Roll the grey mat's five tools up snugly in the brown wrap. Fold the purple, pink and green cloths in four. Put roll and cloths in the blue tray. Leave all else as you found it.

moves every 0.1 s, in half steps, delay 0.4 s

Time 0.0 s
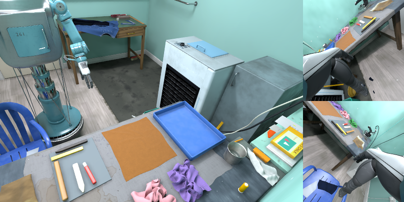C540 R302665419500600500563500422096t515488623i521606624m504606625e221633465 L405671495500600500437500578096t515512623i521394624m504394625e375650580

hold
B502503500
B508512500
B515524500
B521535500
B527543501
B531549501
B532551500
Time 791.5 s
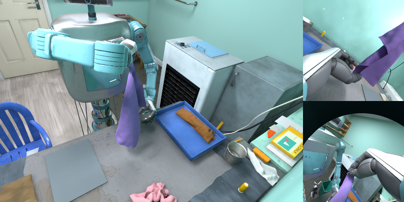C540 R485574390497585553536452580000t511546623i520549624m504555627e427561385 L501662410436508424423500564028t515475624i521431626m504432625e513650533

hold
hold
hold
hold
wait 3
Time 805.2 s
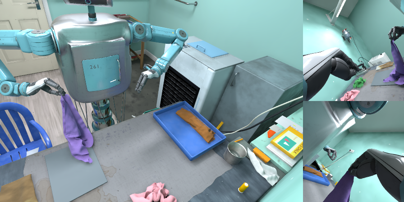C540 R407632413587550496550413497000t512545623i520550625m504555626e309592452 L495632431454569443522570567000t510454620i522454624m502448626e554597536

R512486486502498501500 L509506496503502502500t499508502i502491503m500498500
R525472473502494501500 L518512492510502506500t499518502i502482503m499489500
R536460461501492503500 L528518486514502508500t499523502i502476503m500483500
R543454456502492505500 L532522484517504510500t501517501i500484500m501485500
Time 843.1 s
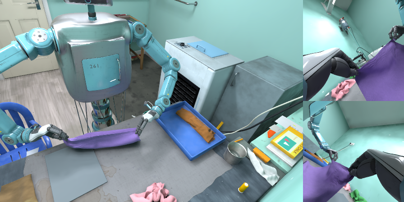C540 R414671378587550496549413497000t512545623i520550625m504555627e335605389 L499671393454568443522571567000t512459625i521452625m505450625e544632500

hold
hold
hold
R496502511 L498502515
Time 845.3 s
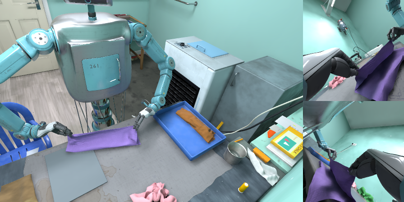C540 R411684395587549496549413497000t512545623i520550625m504555627e337615391 L495684413454568443522571567000t512459625i521452625m505450625e538638517

R497520510 L498520512
R498518508 L498518512
R499516506 L499516511
R499516506 L500516509
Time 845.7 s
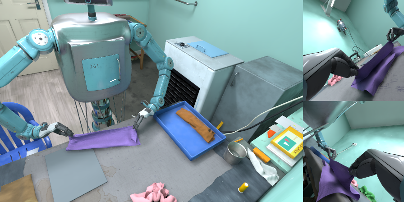C540 R410689398587549496549413497000t512545623i520550625m504555627e340619392 L494689417454568443522571567000t512459625i521452625m505450625e536639520

R497516505 L498514508
R498510503 L500510504
hold
hold
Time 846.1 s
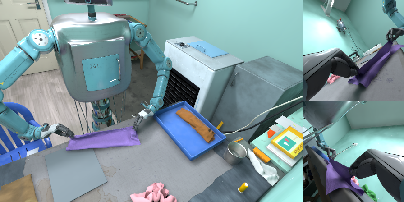C540 R410692400587549496549413497000t512545623i520550625m504555627e342623393 L494693420454568443522571567000t512459625i521452625m505450625e534641521

hold
R497502505 L499500502
R497504510 L501502503
R497504514 L500502504
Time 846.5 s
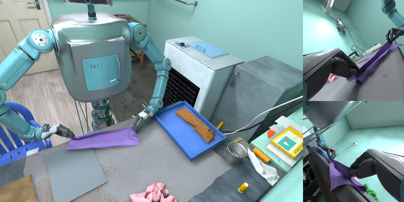C540 R410695400587550496549413497000t512545623i520550625m504555627e343625393 L493695421454568443522571567000t512459625i521452625m505450625e533641521

R497504514 L500502504
R497506514
R498506512 L501502503
R498504512 L500504504
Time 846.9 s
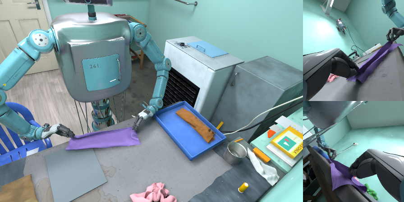C540 R409695402587550496549413497000t512545623i520550625m504555627e342625394 L493695421454568443522571567000t512459625i521452625m505450625e533641521

R496504511
R498502508
hold
hold
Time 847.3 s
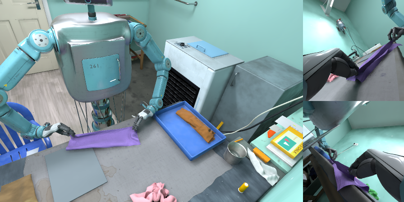C540 R409696404587550496549413497000t512545623i520550625m504555627e342626395 L493695421454568443522571567000t512459625i521452625m505450625e533641522

hold
Rt506517492i500489495m500491495 L500498500t506477491i498514494m500506497
R500498500t504504497i501500498m500499497 L499498497t505491496i500501498m500497499
R502496501t503488501i501513501m500508499 L499496497t504508499i500485502m500488500
R503494499t503482501i500517501m501511499 L499496497t503514500i500482502m500485501
Rt503480502i499516501m501511500 L499496497t503516500i499483499m500487500
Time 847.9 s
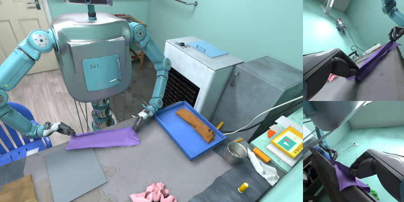C540 R408696406587550496549413497000t512545623i520550625m504555627e342627395 L493696422454568443522571567000t512459625i521452625m505450625e533641522

R503496499t501489501i499508500m500506500 L499498497t500509500i499492499m500494500
R502496501t500497500i500502500m500501500 L497496496t500503500i500498499
R502496501i500499500
Rt500501500 L499498497t500499500i500501500
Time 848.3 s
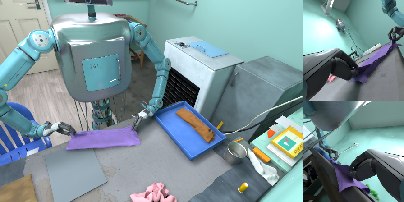C540 R409696406587550496550413497009t514537624i522560625m504562625e342626395 L493695421454568443522571567009t515464624i522440626m504439625e533641522

R501498498
hold
R500500500
L502500501
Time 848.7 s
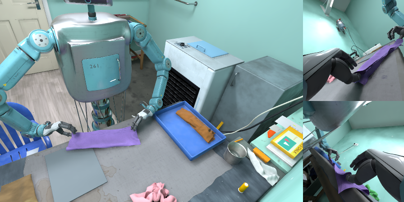C540 R409695406587550496550413497025t515527624i521567625m504567625e342625395 L493694421454569443522571567025t515473624i521433625m504433625e533641521

R491502504 L508500507
R482502508 L516500512
R476502510 L518498513
R475502507e500500500 L518498513
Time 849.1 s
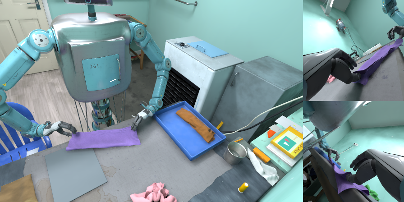C540 R409695406587550496550413497024t515527624i521567625m504566625e342625395 L493694420454569443522571567024t515473624i521434625m504433625e533641521

R475504507 L517498514
R476504505 L522498514
R471506507 L525492516502500501500
R463510504500502500500 L530486517503500502500
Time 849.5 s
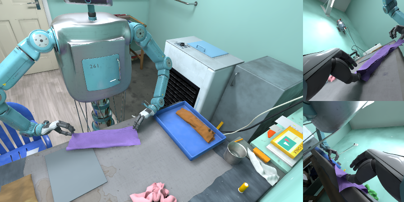C540 R405695407587550496550413497024t515527624i521567625m504566625e341625396 L496694423454569443522571567024t515473624i521434625m504433625e534640523

R460514505500506500500e486512524 L535472515505498503500
R459516504499510497500 L538460514510496503500
R460516505499512497500 L534450512511496504500
R469516503499512497500 L528444507513496505500
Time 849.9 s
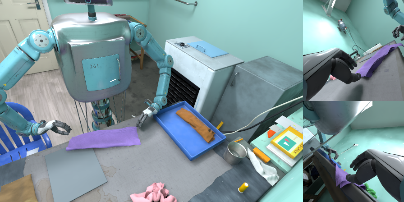C540 R400696408587550496550413497024t515527624i521566625m504566625e340626396 L501693426454569444522570568024t515473624i521434625m504433625e536637525

R477516501499512497500 L524442502515496506500
R480516498500512500500 L519442499516496509500
R485514498500512500500 L515448497514496508500
R488512498498510499500 L511458497510496506500
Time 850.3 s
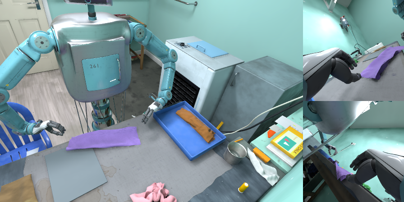C540 R392699409587548491548412494024t515527624i521566625m504566625e338629402 L507686429454571447519566572024t515473624i521434625m504433625e543629529

R494508499499506497500 L505476498
L503490499
hold
hold
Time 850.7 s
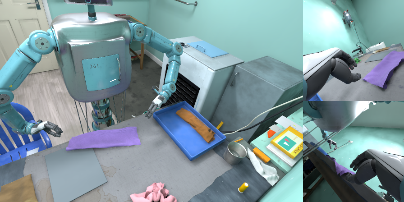C540 R387702409586547483546412490024t515527624i521566625m504566625e339633406 L511674429452574454514559580024t515473624i521434625m504433625e549618530

R503500495501492503500t500496500i500503500m500504500
R505500491500484504500t500491500i500509500m500509500
R511498488502476505500t500491500i500509500m500509500
R516498484502470505500
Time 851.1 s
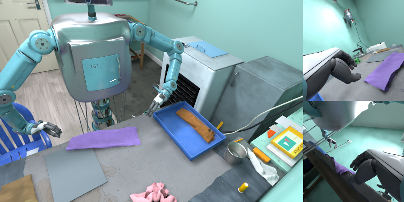C540 R387703409586546481545411489024t515527624i521566625m504566625e340635407 L512670429451575455512557581024t515473624i521434625m504433625e550615530

R522500485500472504500
R524500486499476506500
R526500487500480504500
R525500489501486503500
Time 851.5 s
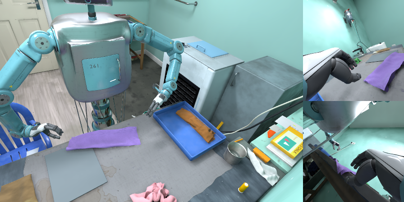C540 R388703407587549490548413494039t515520624i521574625m504574625e340633404 L512670429451574455512557581024t515473624i521434625m504433625e550615530

R528500491499490502500
R527500492499492502500
R525500493
R524500495
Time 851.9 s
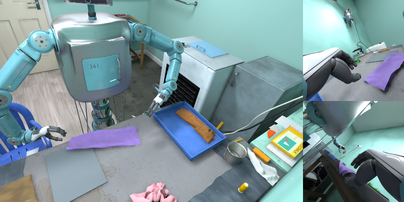C540 R393703405585552507552415504043t515518624i521576625m504576625e343631399 L512671429451574455512557581024t515473624i521434625m504433625e550615530

R521502496
R519502495
R518502496
R517502498
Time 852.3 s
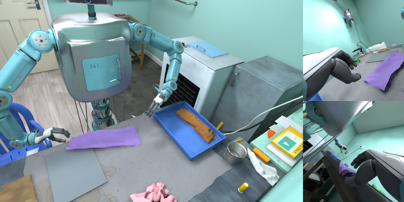C540 R398703403584553510553415506043t515518624i521576625m504576625e345630396 L512671429451574455512557581024t515473624i521434625m504433625e550615530

R518502501
R518502501
R516502504
R515500506
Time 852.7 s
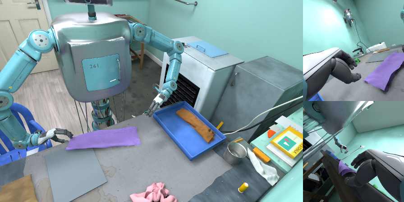C540 R403704402584553510552415506043t515518624i521576625m504576625e346630396 L512671429451574455512557581024t515473624i521434625m504433625e550615530

R514500508
R514500508
R513500510
R514500508
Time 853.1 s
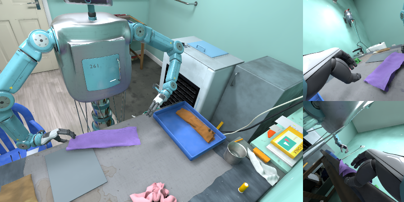C540 R406704403584553510552415506043t515518624i521576625m504576625e347631395 L512671429451574455512557581024t515473624i521434625m504433625e550615530

R514498508
R514498508
R513498510
R513500510
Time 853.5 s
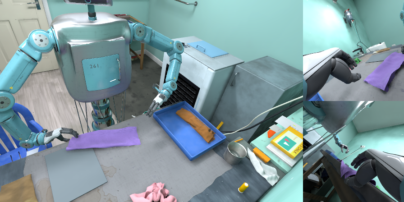C540 R409704405584553510552415506043t515518624i521576625m504576625e348631395 L512671429451574455512557581024t515472624i521434625m504433625e550615530

hold
R502500501
hold
hold
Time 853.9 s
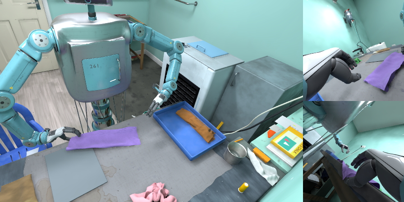C540 R412704406584553510552415506043t515518624i521576625m504576625e348631395 L512671429451574455512557581024t515473624i521434625m504433625e550615530

R499496502t500503500i500499500
R499492502t501509499i500495500m500498500
R496490503t500505500m500495500
R495490502t500504500i500496500
R495492502t499502500i500496500m500495500
R494492503t500503500i500496500m500495500
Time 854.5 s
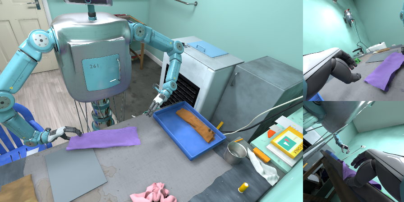C540 R413703407584553510552415506043t515518624i521576625m504576625e348631395 L512671429451574455512557581024t515473624i521434625m504433625e550615530

R494494503t500503500i500496500m500495500
R495496502t500503500i500496500m500495500
R495498502t500503500i500496500m500495500
R495498502t500503500i500496500m500495500
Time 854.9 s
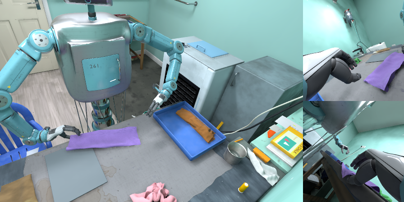C540 R412702407584553510553415506031t515524624i521570625m504571625e346629395 L512671429451574455512557581024t515473624i521434625m504433625e550615530

R497500501t500503500i500496500m500495500
R497502501t500504500i500496500m500495500
R497504501i500496500m500495500
R496506500t500504500i500495500m500495500
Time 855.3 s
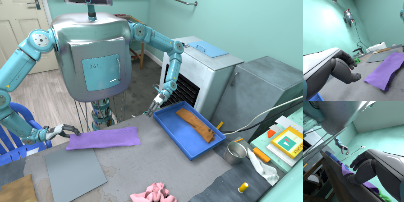C540 R411701408584553510552415506022t515528624i521565625m504565625e345628395 L512671429451574455512557581024t515472624i521434625m504433625e550615530

R498504499t500504500i500495500m500495500
Rt500504500i500495500m500495500
Rt500504500i500495500m500495500
Rt500504500i500495500m500495500
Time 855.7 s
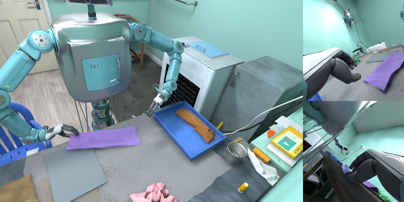C540 R410701408584553510552415506012t515532624i521560625m504558625e345628395 L512671429451574455512557581024t515473624i521434625m504433625e550615530

Rt499504500i500495500m500494500
Rt500505500i500494499
Rt500507499i500494498m500498498
Rt500509497i500494498m500495497
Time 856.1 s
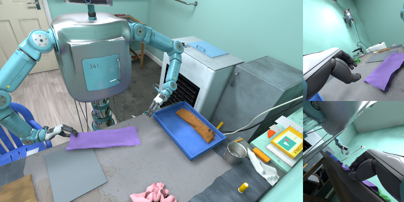C540 R410701408584553510552415506003t516536624i521555625m504553625e345629395 L512671429451574455512557581024t515472624i521434625m504433625e550615530

Rt501518494i499489496m501491496
Rt502526489i498483492m501488494
Rt503527488i497483492m501488494
hold
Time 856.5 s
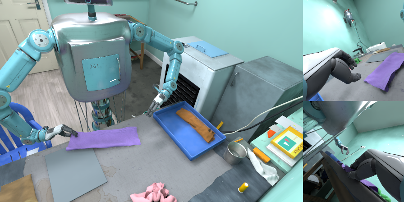C540 R410701408584553510552415506000t515536626i521550626m504551627e345629395 L512671429451574455512557581024t515473624i521434625m504433625e550615530

hold
Rt502527489
R500502500502498501500
R505488498501498503500 L502490492504502500500
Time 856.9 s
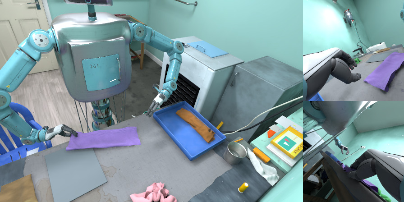C540 R410701408584553510552415506000t515537625i521550625m505550627e345629395 L512671429451574455512557581024t515472624i521434625m504433625e550615530

R511472497499498506500 L508478482507506499500
R516460495498496508500e481452478 L514470476510508499500
R517456494497496510500e481450478 L515468477510508499500
R520456493497496510500 L515468477510508499500
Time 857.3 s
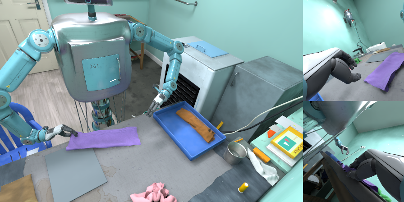C540 R410701408584553511552415506000t517537625i524549625m506551627e345629395 L512671429451574455512557581024t515472624i521434625m504433625e550615530

R520456493497496510500 L514468478510508499500
R520456493498494508500 L513468477510508499500
R519456495496494507500 L513470477511508497500t500503500i500498500m500498500
R520458493495494509500 L514472478509508496500t500508500i500492500m500492500
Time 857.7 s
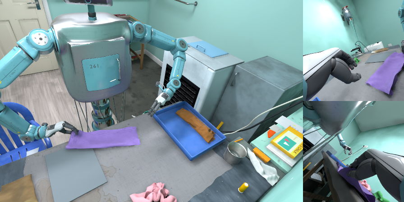C540 R413693407580558511558419509000t517538625i524549625m506548626e341620391 L515664424449578463517552584024t515473624i521434625m504433625e555609525

R522458494494494510500 L513472477509508496500
R526454494496492511500 L511472476511508497500
R529450493495490513500 L512470475513508498500
R530448492493490512500 L510470474514508496500
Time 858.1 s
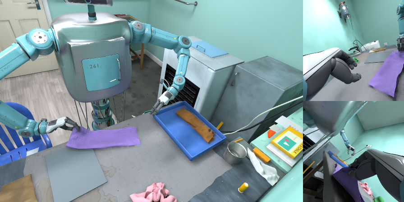C540 R417684405576564513562423514000t517538625i524549625m506548626e336610390 L518658420449581472523545586027t515474624i521432625m504432625e558602518

R529448493493488512500 L509470473514508496500
R529448493493488512500 L507470472513510498500
R531448494491488511500 L505470471513510498500
R531450494491488511500 L502472471513510498500
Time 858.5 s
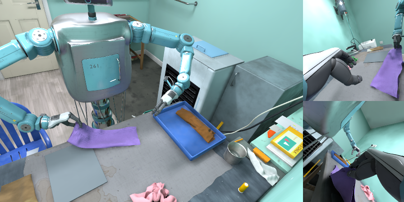C540 R423674404569571514568430521000t517538625i524549625m506548626e332602390 L520652415449584481529537588039t515480624i521426625m504425625e560597511

R531450494491486511500 L501472470513508498500
R532450495490486513500 L500472468513508498500
R532448495489484512500 L498474467514510499500
R532450495489484512500e522474478 L494474467514510499500
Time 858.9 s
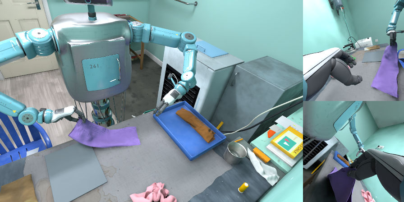C540 R429664403561578515572438531000t517538625i524549625m506548626e330595390 L522646409450586493536528589040t515480624i521426625m504425625e561591502

R534452496489482512500e529474473 L491476467514508499500
R536452497489482512500e536472470 L489476466514508499500
R536454497487480511500e544468467 L486480464513508501500
R534456496485480510500 L483482465513506501500
